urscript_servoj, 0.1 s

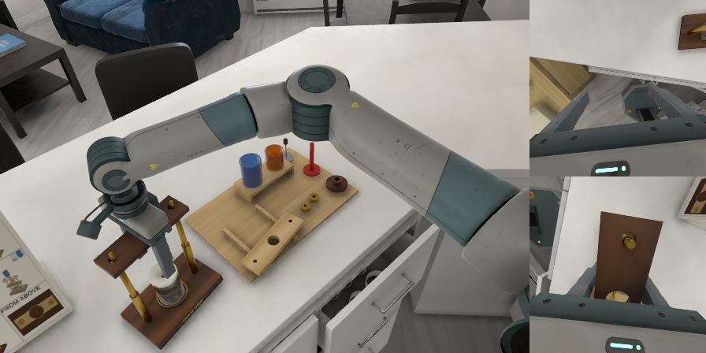R joints 97 22 -99 78 -82 84 -32, 702 -115 160, 1 1 -100, 100 -6 1, 70. L joints 109 46 -96 103 105 -94 57, 590 260 276, 0 0 -100, 0 -100 0, 128. Torso joints 799. Base. Camera 230 130 829, 43 -58 -70, -84 -54 -7
servoj([1.7005, 0.3926, -1.7348, 1.3677, -1.4345, 1.4708, -0.5503]) # right
rq_move(115) # right
servoj([1.9074, 0.7968, -1.6781, 1.7941, 1.8269, -1.6489, 0.9961]) # left
rq_move(0) # left
set_torso([0.799])
set_base([0.000, 0.000, 0.0000])

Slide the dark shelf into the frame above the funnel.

servoj([1.7015, 0.3906, -1.7364, 1.3679, -1.4339, 1.4756, -0.5475]) # right
rq_move(105) # right
servoj([1.9081, 0.7986, -1.6779, 1.7989, 1.8269, -1.6485, 0.9991]) # left
set_base([0.000, 0.000, -0.0001])
